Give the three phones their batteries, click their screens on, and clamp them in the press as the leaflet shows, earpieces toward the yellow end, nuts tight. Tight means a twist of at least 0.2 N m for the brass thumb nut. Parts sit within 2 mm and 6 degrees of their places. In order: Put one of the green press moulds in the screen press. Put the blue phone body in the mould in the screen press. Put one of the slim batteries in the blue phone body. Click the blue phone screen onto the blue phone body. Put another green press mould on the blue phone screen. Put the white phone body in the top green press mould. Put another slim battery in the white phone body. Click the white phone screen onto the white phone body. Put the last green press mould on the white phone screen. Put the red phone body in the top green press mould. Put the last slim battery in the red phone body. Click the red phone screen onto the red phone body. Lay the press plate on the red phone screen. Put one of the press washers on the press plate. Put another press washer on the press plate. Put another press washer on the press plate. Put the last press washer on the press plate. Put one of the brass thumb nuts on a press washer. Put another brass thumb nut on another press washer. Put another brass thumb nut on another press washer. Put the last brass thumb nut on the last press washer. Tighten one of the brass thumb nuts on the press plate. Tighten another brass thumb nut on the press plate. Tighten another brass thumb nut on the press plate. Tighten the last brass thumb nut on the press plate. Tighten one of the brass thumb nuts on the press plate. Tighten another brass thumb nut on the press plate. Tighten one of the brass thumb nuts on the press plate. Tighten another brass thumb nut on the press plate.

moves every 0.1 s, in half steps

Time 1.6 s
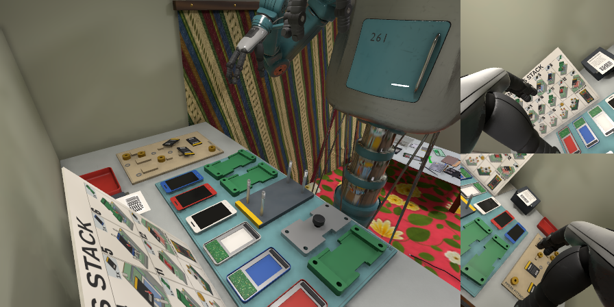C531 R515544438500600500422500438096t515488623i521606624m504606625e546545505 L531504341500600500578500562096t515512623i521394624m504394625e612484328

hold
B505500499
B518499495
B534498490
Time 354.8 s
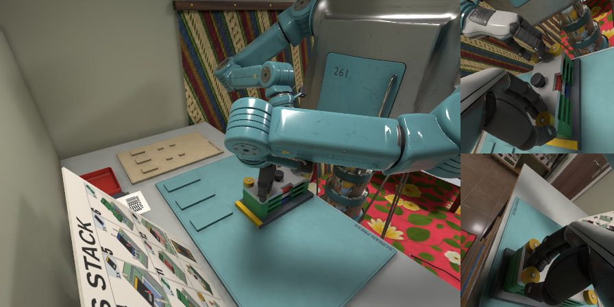C531 R541584384501600500532499405021t509529624i524564625m507567625e500548470 L519584353500600499477499403022t518472624i524435625m507434625e579536321

R497502500501392501500i500502500 L503500500500394500500
R499500499500384500500i500502500 L503500500500386500500
R497500500500384500500i500501500m500499500 L501500501501384501500t499501500m500499500
R499500499500382500500t505501500i500499500m499499500 L500500503501384501500t498498500i500501500m500501500e573544485
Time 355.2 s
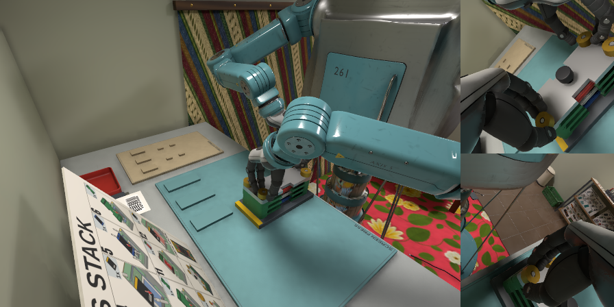C531 R541585384500600500590500457025t510528624i524567625m507569625e496541459 L520585352500600499555499416024t517473624i524433625m507433625e597544311

R499500499501382499500t505503501i500496500m499496500 L501500501501384501500i500499500m500501500e556552510
R499498499503384500500m500496500 L500500503501388501500t500490498i499504500m499504499
R500498500503450500500i500499500m500496500 L499498501501452501500t501481494i499508498m499508497
R501500501501540501500t500506498i499497499m500498499 L499500501500542500500t502477492i499511497m499510496
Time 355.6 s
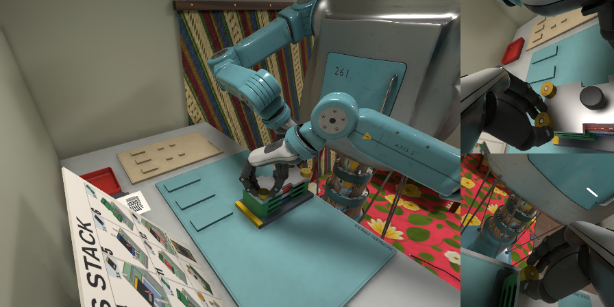C531 R541585384500600500597500522021t516529625i524565626m507565625e497538442 L520584353500600500594500467019t515469624i523436625m506435625e605552313

R500500503500598500500t500515495i499493498m500496498 L497502500499598499500t503480492i499508497
R500500503500614500500t502518494i499492498m500494497 L497500500500614500500t502480493i499508497
R501500501500616500500t503514496i499494498m500495498 L497500500501618501500t501482494i499507498m500507498
R503500500499616499500t507514496i499493498m499492497 L499500501501618499500
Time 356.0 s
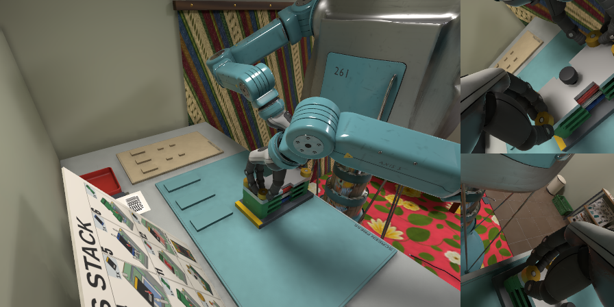C531 R541585384499600501586501448017t509532623i524563625m507566625e496541461 L520585352500600499546499411017t516469624i524436624m506436624e596544312

R501500499499616499500t505507498i499497499m499495498 L497498503501618499500t500490497i499504499m500504499
R504498501500616497500t502500500i500499500m500501500 L497500503501618499500t500499500i500501500m500501500
R501498499499582499500t502499500i500501500m501502500 L499498501501584499500t500501500i500499500m500499500
R501500501499494499500t502498500i500502500m501503500 L500498503499496499500t499501500i500499500m500498500
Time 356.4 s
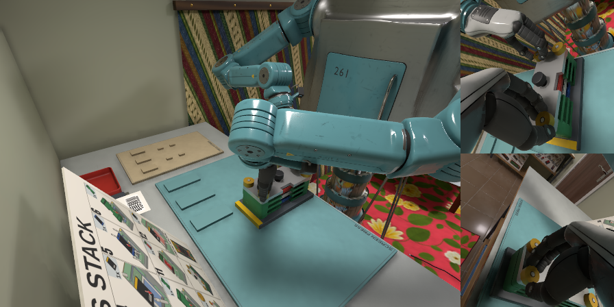C531 R541585384500600500527500404020t508530623i525564625m507566624e500548470 L519585352500600500472500404020t517470624i524435625m506436625e578536322

R500502500501420501500t502499500i500503500m500503500 L501500501499422499500t499501500i500498500
R499500499501390501500t501499500e470456456 L503502500500390500500
R499498499500384500500 L503500500501384501500
R497500500500382497500t500499500m500499500 L503500503501384501500t500499499i500501499
